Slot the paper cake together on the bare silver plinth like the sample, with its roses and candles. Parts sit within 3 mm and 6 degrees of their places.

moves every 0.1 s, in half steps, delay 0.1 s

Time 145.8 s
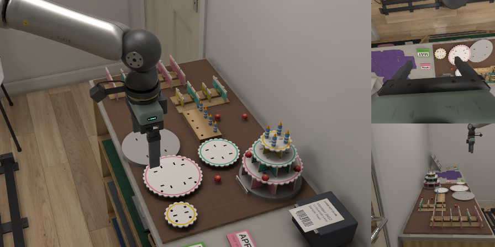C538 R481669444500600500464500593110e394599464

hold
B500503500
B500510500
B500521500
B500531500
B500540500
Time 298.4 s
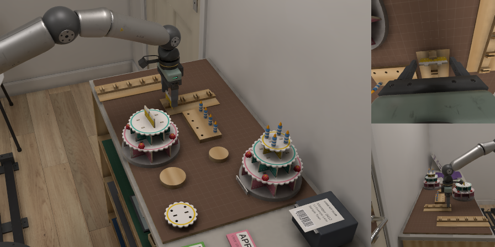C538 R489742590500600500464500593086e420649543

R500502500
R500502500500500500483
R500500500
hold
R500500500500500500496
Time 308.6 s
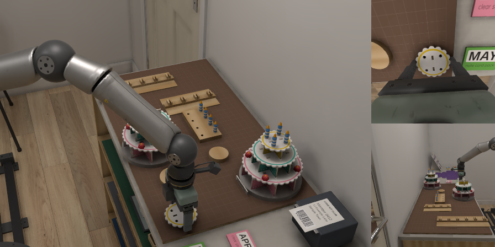C538 R500747464500600501536501407085e426648496

R496454511
R490438528500498500500
R485432547
R479430564500498500500
R476432570500496500500e463434540
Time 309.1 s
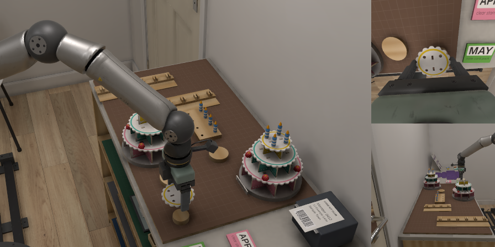C538 R497731474501600501537501407085e420634504

R475436577e461438540
R472442581500496502500
R471448587
R471452587500496502500
R471456589500496500500
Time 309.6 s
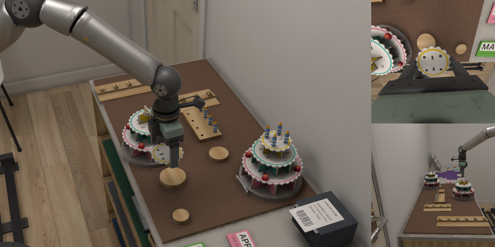C538 R489715496500600501541501409085e409619516

R471458591500496500500
R471462591
R471468591500496502500
R469480594
R469494594500498500500
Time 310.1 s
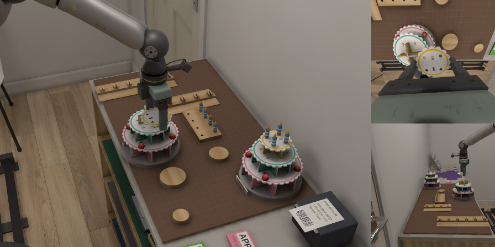C538 R480706522500600501543501410085e398611527

R475512578500498500500
R482524557
R490530530
R495526509
R500518500
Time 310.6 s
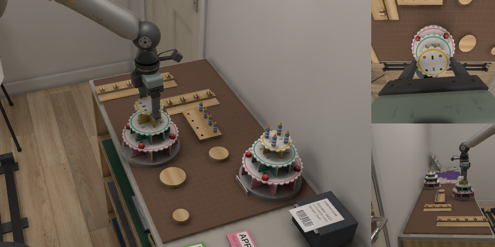C538 R476711535500600500544501410085e396611533

hold
R500502500
hold
hold
R502504498507502503500
R503508495513502506500
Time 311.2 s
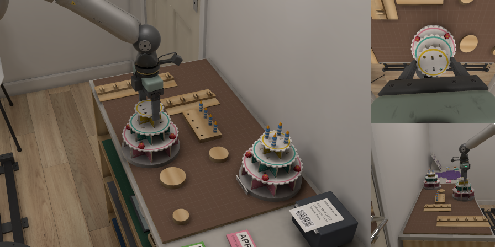C538 R476713535500600501544501410085e397611533

R503508495511502504500
R500506500
R497504507
R497502507
R497502505496500499500
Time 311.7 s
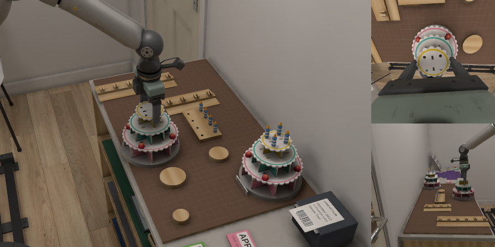C538 R476714535497600507543508410085e398612531

R500504500493500497500
R500504498491500497500
R501504496491500497500
hold
hold
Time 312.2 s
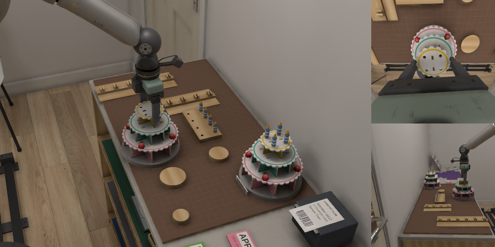C538 R476714535500600501543501410085e397612533

R500502498491500497500
R500500500487498494500
R498500502489498496500
R500502498
R501502496
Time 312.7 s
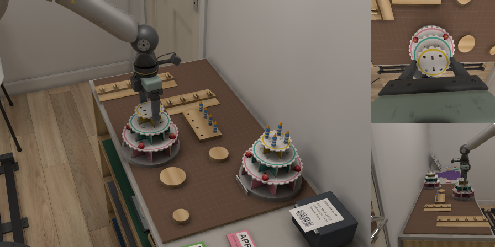C538 R476714535503600495544494410085e395612536

R503502493
R503502495504500501500e506500485
R500502500507500503500
R498502502509500503500
R499502504509500503500
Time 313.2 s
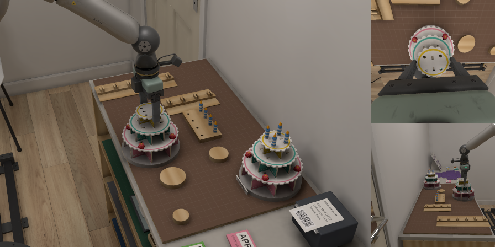C538 R476714534501600498544498410085e397612533

hold
hold
hold
R500506500
R500512500500498500500
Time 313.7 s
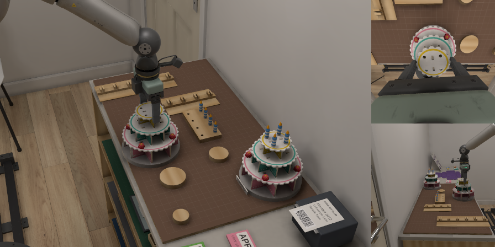C538 R476715534500600501544501410085e397612533

hold
hold
R500502500
R500500500500500500517
hold
hold
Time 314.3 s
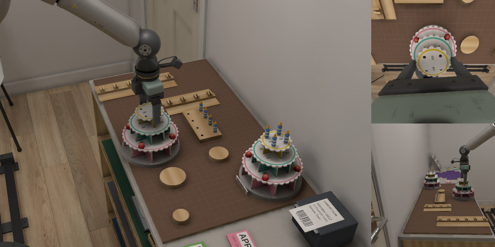C538 R476715534500600501544501410102e397612533

hold
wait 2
R502478502
R509460503
R534462511503500495500
R566478521504502489500
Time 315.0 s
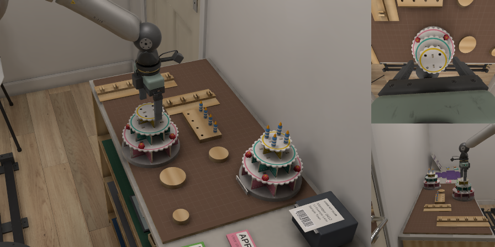C538 R480709536502600502544501410102e397612532

R585496526508504483500
R594506531509504478460
R597514530510506474460
R597520530512506472460
R595528528512506472460
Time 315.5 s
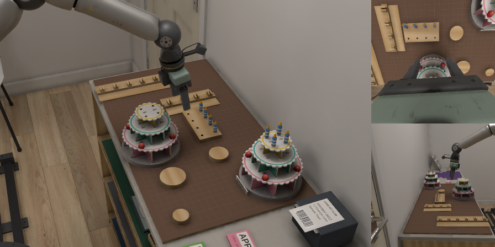C538 R505711544522597510540500409059e407622533

R593536527512506472466
R585546526510504474500
R574552521509504478500
R553556516506504485500
R532554509504502489500
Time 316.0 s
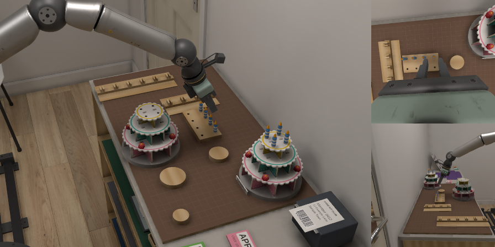C538 R526723550541590516536500407025e417637534

R513544504
R504534499
R500520500
hold
hold
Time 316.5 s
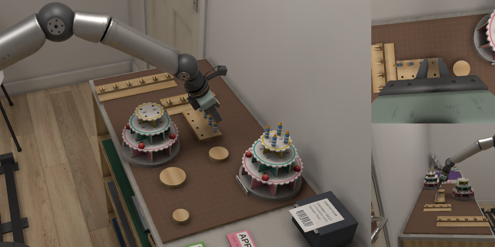C538 R527731551543588517536501407025e420642533

hold
R500528500
R500554498
R500556498
R500540500500502498500
R498524502
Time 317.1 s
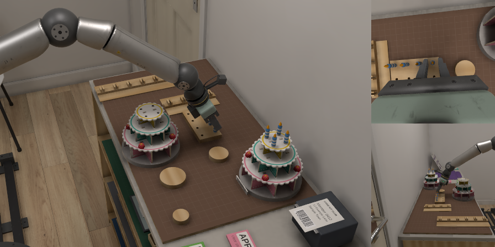C538 R527740550544588517536501407025e422647533

R498512502
R500504500
hold
hold
R500498500500498500484
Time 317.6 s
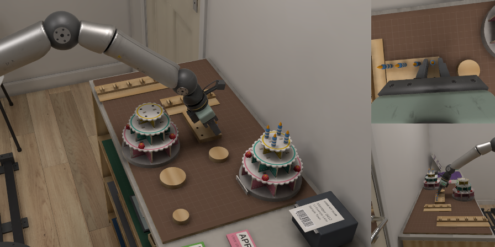C538 R527743551544588517535500407025e422648534

hold
R500500500500500500500
hold
hold
R500500500500500500497
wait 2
R498478498
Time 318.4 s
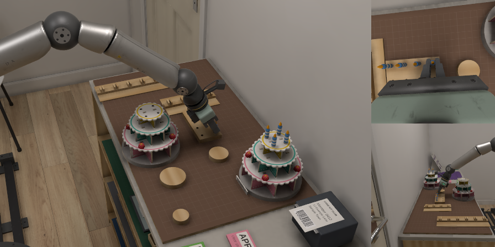C538 R527743551544588517536500407011e422648533

R493454497e489466492
R478434491500496500500
R461430486500492500500
R447422482500488500500
R438422477500484502500
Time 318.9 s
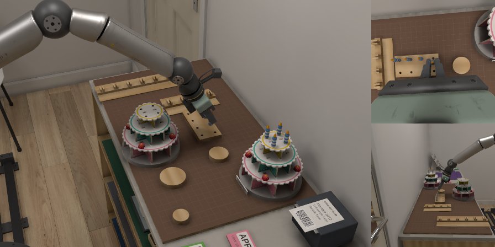C538 R521728549544588519540500408011e415631529

R433426474500480502500
R429430472500478500500
R425436471500478500500
R420440467500480502500
R418450466500482502500
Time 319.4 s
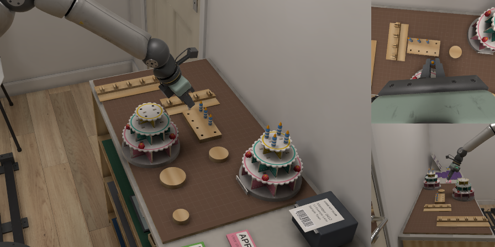C538 R502709541540588527556500417011e399609517

R418460466500482502500
R429484470500488502500
R446506476500492502500
R472522486
R493524495
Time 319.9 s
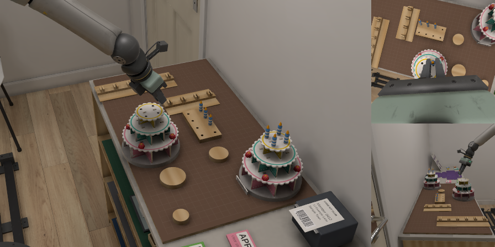C538 R483703533536588531566500425011e388601510

R500518500
R500508500
hold
hold
hold
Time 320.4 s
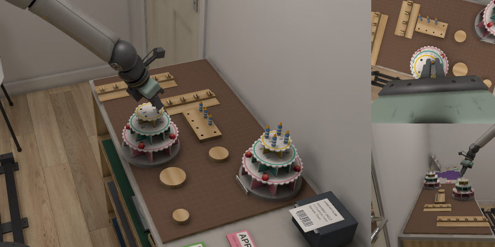C538 R483706533535588531566500425011e389602509

R500504500
R500508500498500498500
R500510500
R500508502500500500500
hold
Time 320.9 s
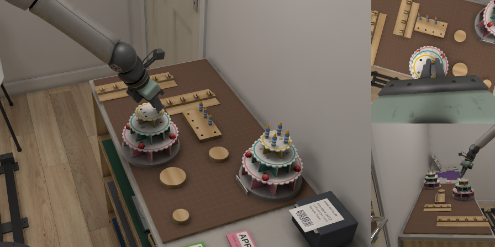C538 R483708533536588531566499425011e390602510

hold
hold
R500508500
R500514500
R500516500
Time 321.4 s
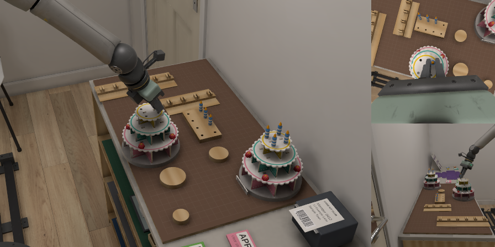C538 R483710533536588531566500425011e391603509

R500514500
hold
hold
R500504500
R500500500500500500513
hold
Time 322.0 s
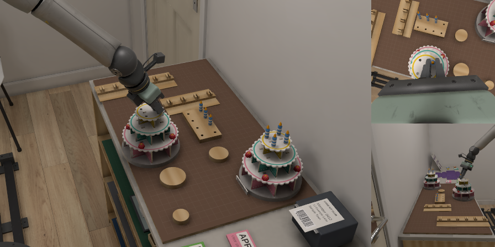C538 R483710533536588531566500425011e391603509

R500500500
hold
hold
hold
hold
hold
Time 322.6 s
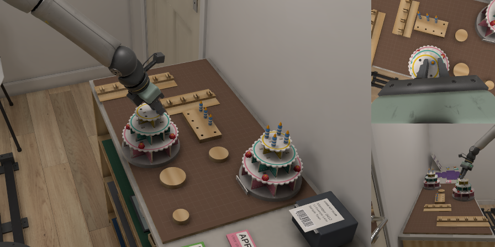C538 R483710533536588531566500425024e391603509

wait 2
R500474500
R502450502
R512442514
R529454530
R550488551e532522524
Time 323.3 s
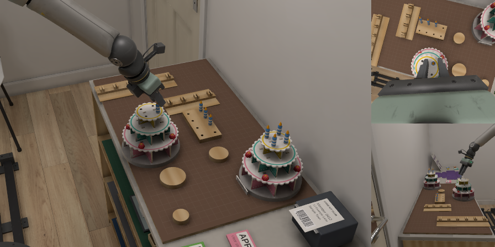C538 R485700535536588531566499425024e388601512

R566522565500500502503e559544530
R571544570e568556536
R569550569e565562541
R567554567e563566541
R567560567e561574542
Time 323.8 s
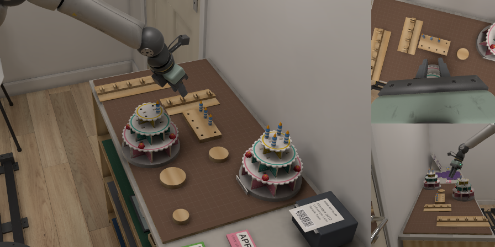C538 R503708553535588531566500425027e405616522

R564562561e557580540
R559562558e552584537
R550560549
R538554535
R521544517
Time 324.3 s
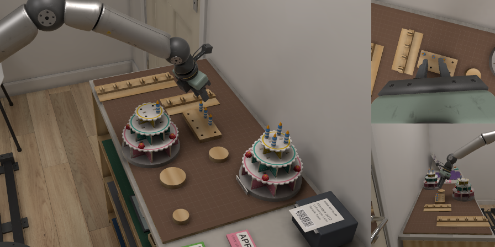C538 R518725568535589531566500425027e418638532

R507532505
R502516500
R500508498
hold
hold
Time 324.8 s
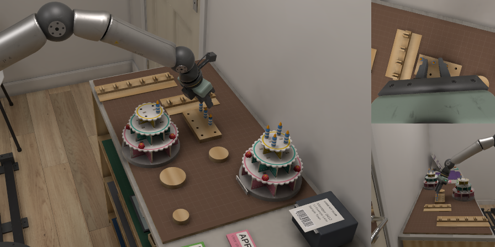C538 R520731570535588531566500425027e420641532

hold
hold
R500526500
R500550500
R500554500
R500540500
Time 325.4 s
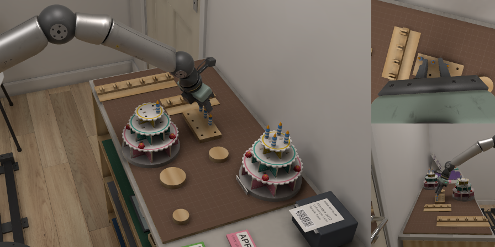C538 R520738569535588531566500425027e421645532

R500524502
R500512502
R500504500
hold
R500500500500500500483
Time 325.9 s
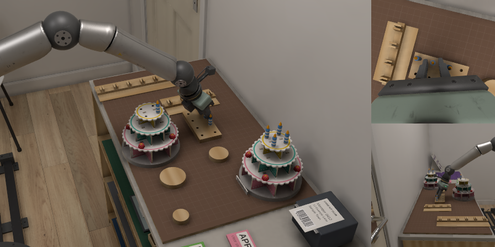C538 R520743569535588531566500425027e422647532

hold
hold
R500500500500500500497
hold
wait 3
R498476498
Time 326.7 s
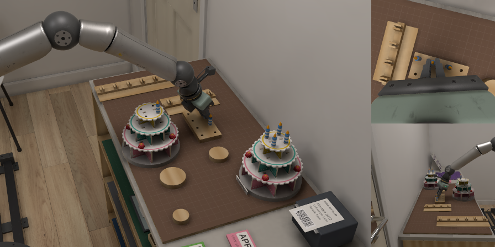C538 R520743570535588531566500425011e422647532

R493452495
R480434485
R466428473
R452422465
R443422460
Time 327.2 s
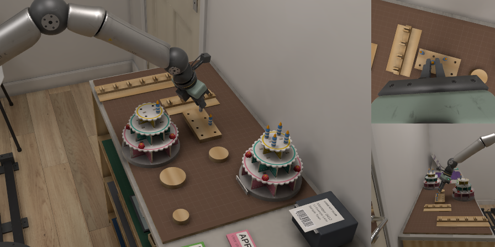C538 R513725564536588531566500425011e414630529

R439426457
R434430453
R430438452
R426442450e434430461
R424450449e432436462
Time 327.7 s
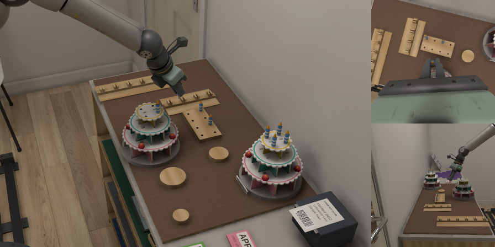C538 R494707551536588531566500425011e397608519

R424462449e433446468
R433486457e448464473
R449508469e468480478
R473522482
R491524493
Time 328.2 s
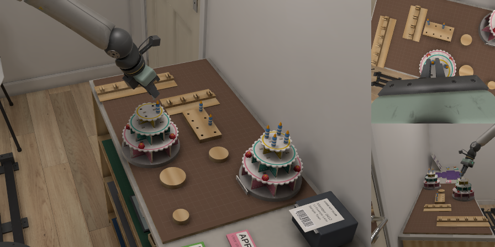C538 R479704541536588531566500425011e385599512

R500518500
R502508500
hold
R500502500
hold
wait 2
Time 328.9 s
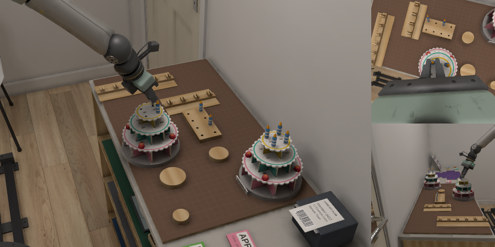C538 R479707541535588531566500425011e387600512

R500504500
R500506500
R500508500
R500508500
hold
hold
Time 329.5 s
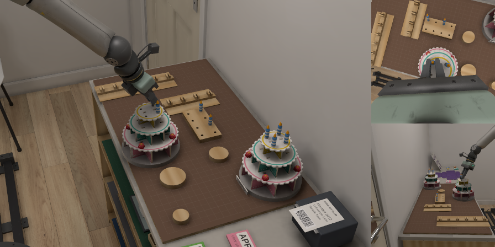C538 R479708541535588531566500425011e388601512

hold
R500508500
R500514502
R500516502
R500514500
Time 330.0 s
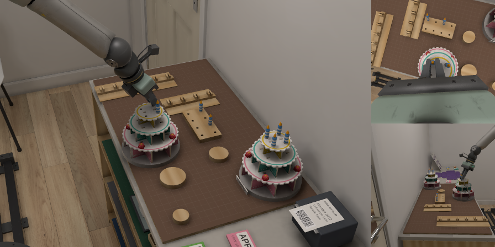C538 R479710541536588531566500425011e389601512

R500510500
hold
hold
R498504500
R498500500500500500513
hold
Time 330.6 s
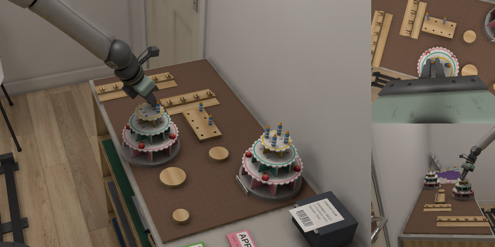C538 R479710541536588531566500425012e389601512

hold
hold
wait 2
R500478500
R502456502
R507442507
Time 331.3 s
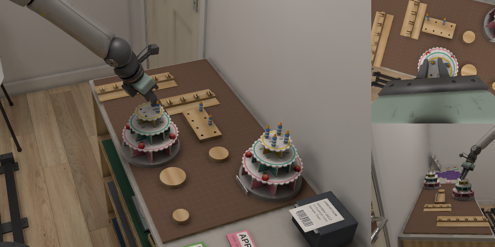C538 R479706542536588531566500425024e386600512

R516444516
R536474537
R555510557500500502503
R564534563
R562538562
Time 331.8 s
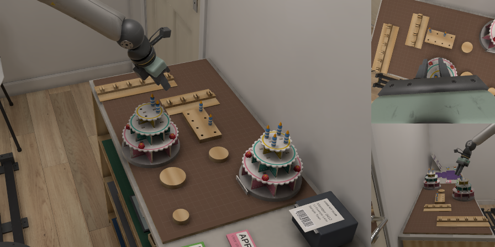C538 R490702553535588531566501425027e392605520

R562542562500500498500
R562548562
R559550558
R557552556
R555556555
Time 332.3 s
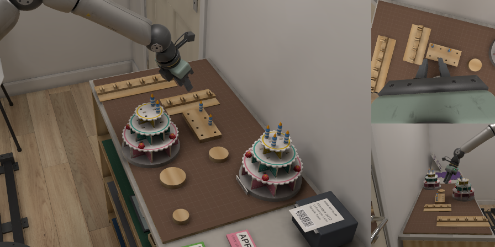C538 R506715569535588531566501425027e408622531

R552556549
R542552540
R531546530
R516538514
R507530503e512520496
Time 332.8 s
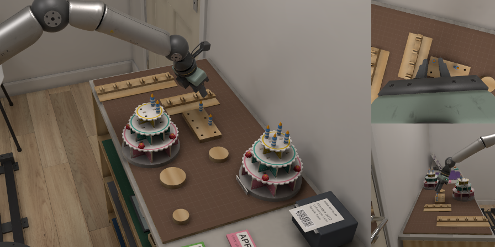C538 R516729579535588531566500425027e417639538

R502516500e507508495
R500506500e502502498
hold
R500502498
hold
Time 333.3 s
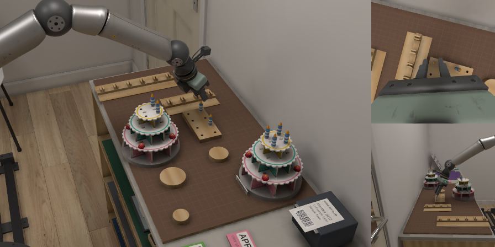C538 R516731579535588531566500425027e417640537

hold
R500526500
R500552500
R500556500
R500540500
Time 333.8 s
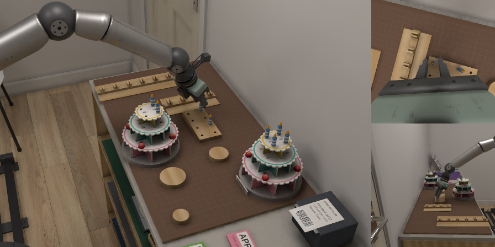C538 R516739579535588531566500425027e420644537

R500524500
R500512500
hold
hold
R500500500500500500483
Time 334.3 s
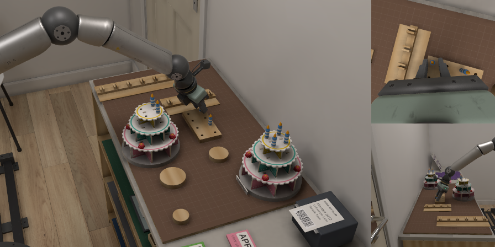C538 R516743579535588531566500425027e420646537

hold
hold
R500500500500500500497
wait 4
R498478500
R495456497
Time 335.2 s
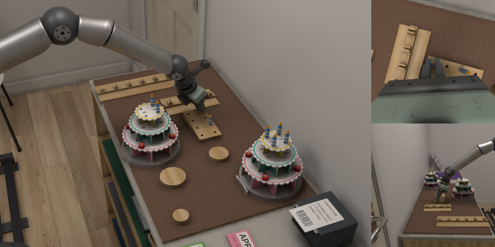C538 R516743579535588531566500425011e420645537

R486438486
R478430475
R471422466
R466418463
R464418459
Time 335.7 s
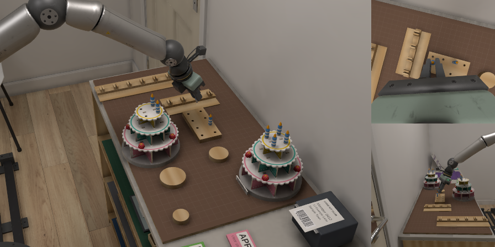C538 R511724573536588531566500425011e411627532

R461422453
R458428450e452434463
R454432446e450438461
R449440441e446442462
R446448437e444446462
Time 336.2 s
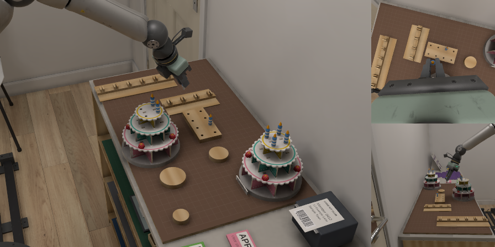C538 R499703559536588531566500425011e397609522

R446452433e444450462
R445456431e442454464
R443466430e442460466
R441482430e447468467
R446510433e461478469
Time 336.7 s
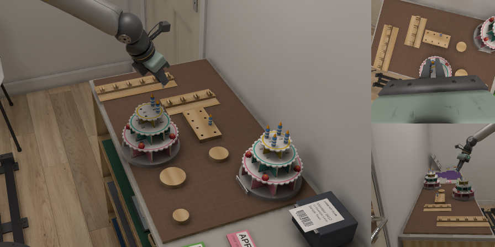C538 R483692540536588531566500425011e381597512

R453538440
R469554458
R487556480
R497546492
R500532498
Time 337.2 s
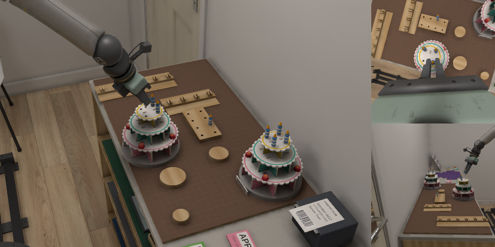C538 R475703529535588531566500425011e382597507

R500516500
R500508500
hold
hold
hold
